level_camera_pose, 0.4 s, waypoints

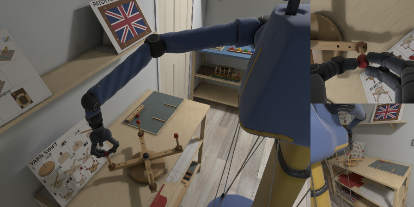R -305 936 868, 8 100 -1, -98 8 -19, 13, tips 0 -19 158, 15 17 160, -15 16 161. Base. Camera 1112, -2 58 82, 100 4 0
R424734467508600499402508481013t500500500i500500500m500500500 B500500500

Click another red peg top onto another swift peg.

R424738467508600500402507481000t500516491i500485492m500486492
